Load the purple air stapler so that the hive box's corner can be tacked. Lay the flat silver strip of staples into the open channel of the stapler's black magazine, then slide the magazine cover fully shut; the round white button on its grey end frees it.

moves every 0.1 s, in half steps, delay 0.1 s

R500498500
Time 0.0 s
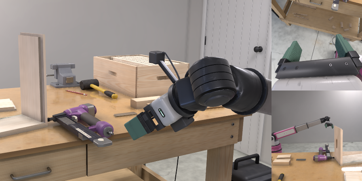C512 R509555433443556560562481576094e556534417

R498500505498500501500
R498502514494502501500
R496504533487504502500
R494506550481506503500
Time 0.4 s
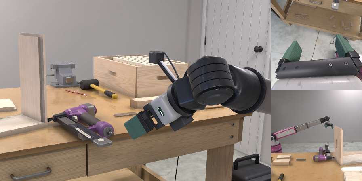C512 R508556436444559558563485576094e556534421

R493510571473508504500
R490512588467510505500
R489514599462514504500
R488514602459516503500
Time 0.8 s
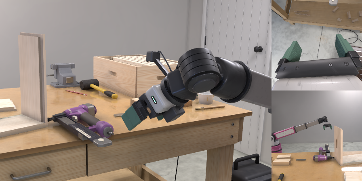C512 R506559454446569547569505572094e554532442

R489514604459518503500
R489514604461518502500
R489514604462520499500
R489512604462522499460
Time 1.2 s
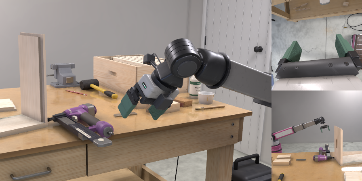C512 R504562476450581532578525558094e551531469

R490512606463522498460
R490514606462524496460
R489514604464526495481
R489512604466526495500
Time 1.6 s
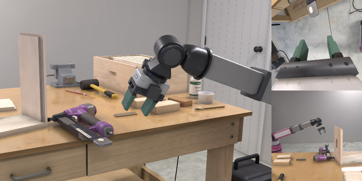C512 R502565499456589516587537534054e547530496

R489512604470528493500
R490512606471530492500
R490512606474530493500
R490512606477532494500
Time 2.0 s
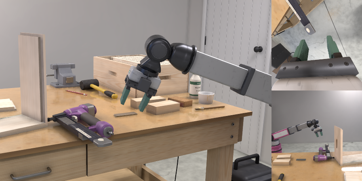C512 R500568522463593504593537506052e542531521

R488512606482532496500
R488510606486534498500
R488510606488534499500
R487512609491534500500
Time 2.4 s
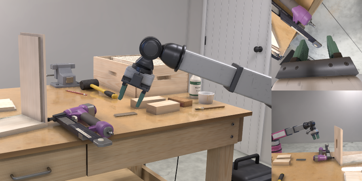C512 R498571545466594501592534479052e538533542

R487512609493536499500
R489512608495536498500
R489510608496536496500
R489510608495536494500
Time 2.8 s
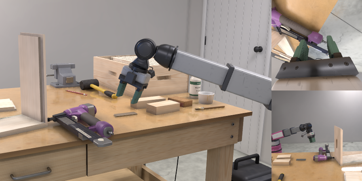C512 R496574569468595505583531454052e535535562

R491512607495536489500
R493512606495536485500
R492512605495536480500
R493514602494536479500
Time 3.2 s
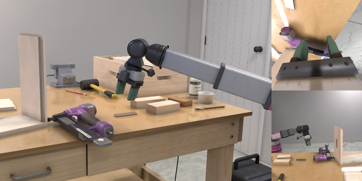C512 R494577592480598507570520432052e527536581

R494518592495534480500
R495522580496530482500
R496530564496526484500
R498540550497520486500
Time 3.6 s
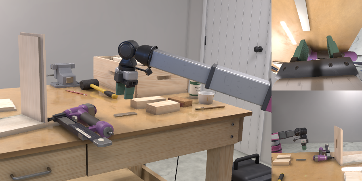C512 R493583610495600506555508417052e518540598

R498544537498514487500
R499544530498510487500
R500540522499508489500
R500532518500504491500
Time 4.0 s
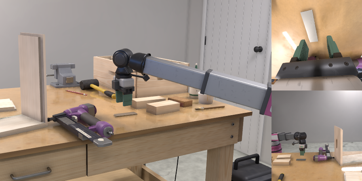C512 R493592617504600504548502412052e513548606

R500524513
R499516507500500496500
R501506502
hold
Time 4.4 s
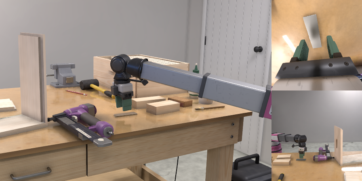C512 R492597620508600504547500412052e511552608

hold
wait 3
R501494497
hold
hold
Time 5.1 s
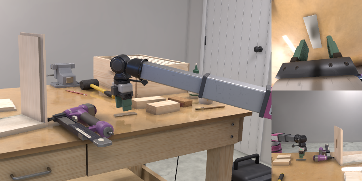C512 R493596619508600504547500412052e511552608

hold
R496502497
R490508498
R486516498
R483522497
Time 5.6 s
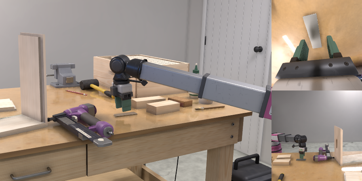C512 R491598619508600504547500412052e510554608

R487520497
R495516498
R499512498
R501506497
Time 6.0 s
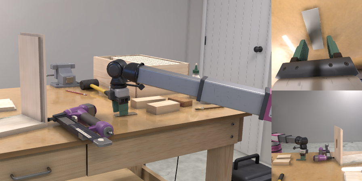C512 R489603619508600504547500412052e508558608

R501500497
R499498498500500500475
hold
hold
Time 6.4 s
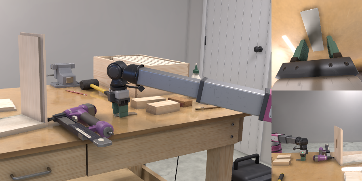C512 R489604619508600504547500412052e508558608

hold
hold
hold
hold
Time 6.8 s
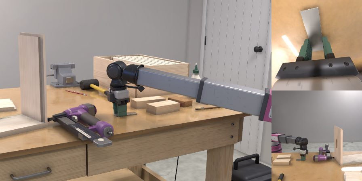C512 R489604619508600504547500412031e508558608

hold
R501490497501500502500
R500480496500500504500
R496466493502500508500
R493456490504498512500
R492444488503498514500
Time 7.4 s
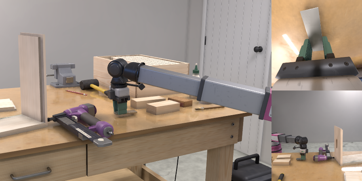C512 R488599619504600505547503412031e510553606

R492436488501496515500
R489434487504486516500
R488438484505474515500
R481444471508460516500
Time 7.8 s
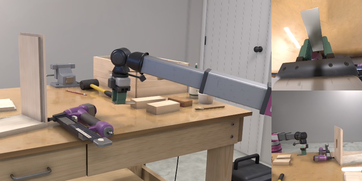C512 R486586616492599507553510416031e513541603

R473456460510446515500
R462470441513432513500
R454482427514424511500
R449490416514420502500
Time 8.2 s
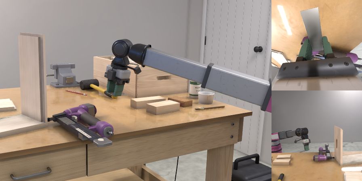C512 R479578606478597508582523447031e512537592

R447492412514418493500
R449496411513418482500
R455498413511422477500
R458502420507428474500
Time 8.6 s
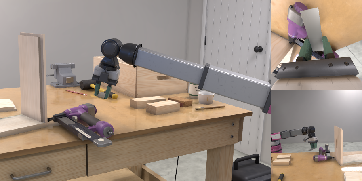C512 R468577588482598505598518505031e498535578

R463506429505434473500
R471510441504448476500
R478510455503462483500
R487508469501476488500
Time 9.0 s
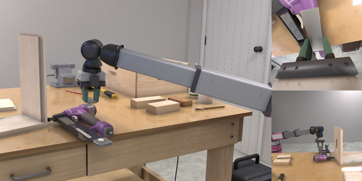C512 R461580575498600504589499547031e485537567

R491504482499486494500
hold
R500498496
hold
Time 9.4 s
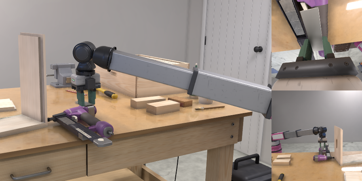C512 R459581571502600504584496555031e482537565

hold
R500498500
hold
R500498500
R500498500
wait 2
R492500497
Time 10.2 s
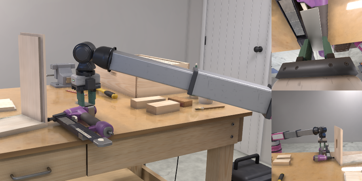C512 R459581571502600504584496554031e482538565

R481502494
R464506487502500499500
R453510481
R449516483
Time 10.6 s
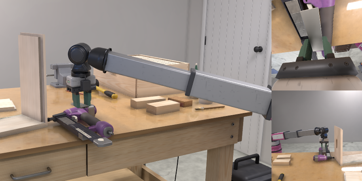C512 R452583569502600505584495554031e475539563

R454520485499502498500
R468526489
R481532494
R492532497
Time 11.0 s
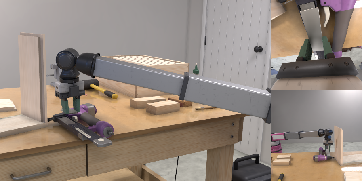C512 R445589567503600504584495554031e467545561

R497526499
R502516499
R502512499
R502510499
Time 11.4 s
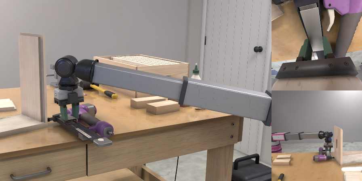C512 R444594567503600504584495554031e467549561

R500508500
R500506500
hold
hold
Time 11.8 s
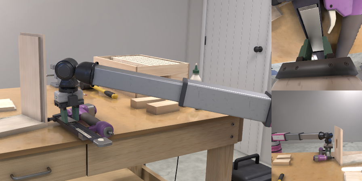C512 R444596568503600504584495554031e467551561

hold
R501498497
hold
R503498496
R503496496
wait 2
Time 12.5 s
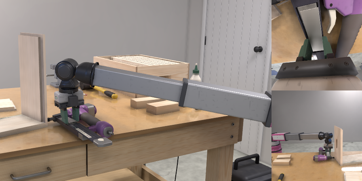C512 R445596567503600504584495554031e468551561

hold
R499498498500500500510
hold
hold
hold
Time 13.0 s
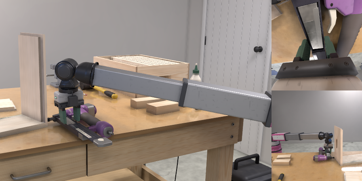C512 R444596567503600504584495554041e467551561

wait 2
R501490497
R503482496
R506470490501500502500
R512462479504500503474
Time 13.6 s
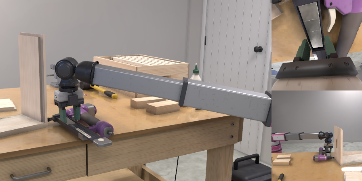C512 R445594567503600504584495554041e468548560

R526464458510500506500
R540472437516500510500
R553480418520498513500
R558484406521498514500
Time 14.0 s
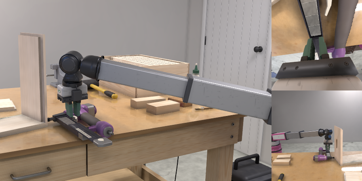C512 R451587557498599513584495553015e479544545

R563486402521500516500
R563488402521500514500
R563492402516500510500
R562496400513500507500
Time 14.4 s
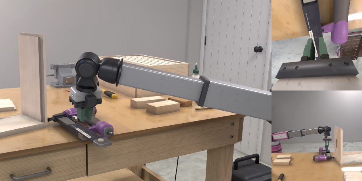C512 R464585536487595528585496553015e497544520

R565500401
R565504401503500501500
R561508403
R557512409
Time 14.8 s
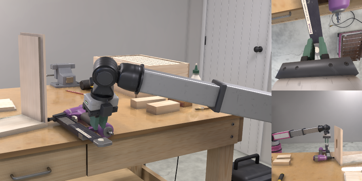C512 R478586515485593532585495553015e511546499

R547522428
R535532449
R518538473
R507536492
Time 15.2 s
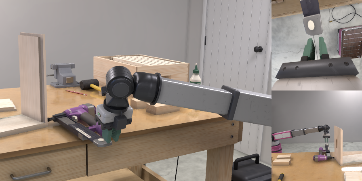C512 R487591501485594532585495553015e518552489

R500528500
R499516503
R499506503
hold
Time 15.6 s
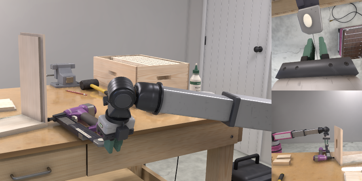C512 R487597501485594532585495553015e518556490

hold
hold
R499498498
R497498499
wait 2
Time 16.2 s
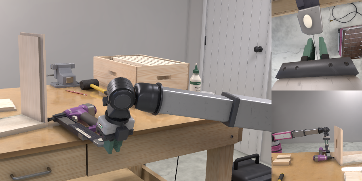C512 R486597501485594532585495553015e518555490

R500498500
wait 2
R499498503
R495498507
R489498514
R487498522
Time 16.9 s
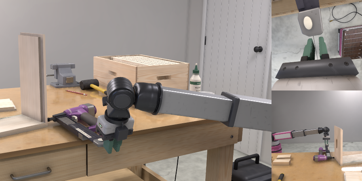C512 R486597502485594532585495553015e517555491

R480498532
R474498542
R468498547
R467498550
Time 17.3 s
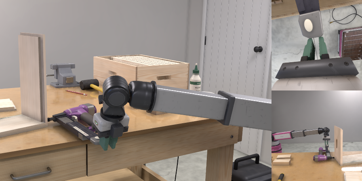C512 R481597510485594532585495553015e512555499

R466498553
R466498553
R467498550
R470498546
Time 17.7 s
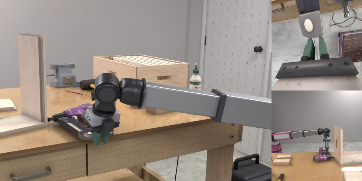C512 R474597521485594532585495553015e505555509

R476498537
R483498529
R489498519
R491498513
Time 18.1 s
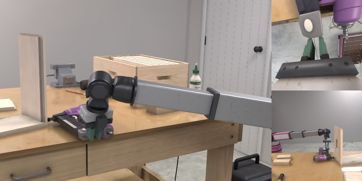C512 R470597528485594532585495553015e501555514

R493498508
hold
R497498504
hold
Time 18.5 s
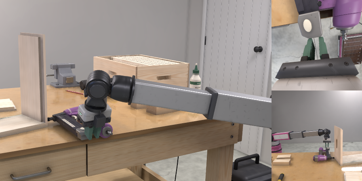C512 R469597530485594531585495553015e500555515

hold
hold
R503496496
R508490489500500500540
R514476475495498503540
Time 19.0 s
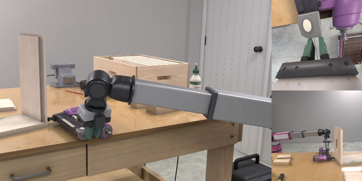C512 R469596529485594532585495553015e501554515

R517460462490496507540
R520440454481494512540
R521424452474490515539
R519416453468488516500
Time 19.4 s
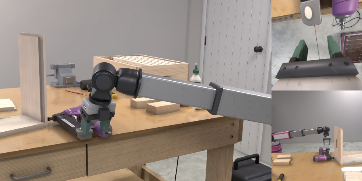C512 R472587522479595521583506556055e509543513

R517418454466488517500
R513436464474492515500
R508458476483494511500
R503478487
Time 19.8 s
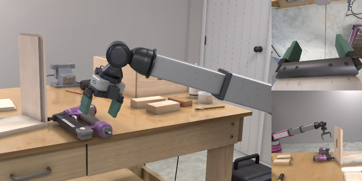C512 R476572513467594500577527558094e516532515

hold
hold
hold
hold
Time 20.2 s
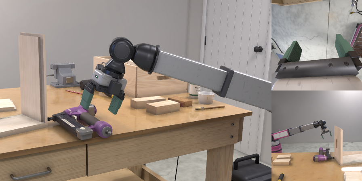C512 R476570512466594497576529558094e516531515

hold
hold
hold
hold
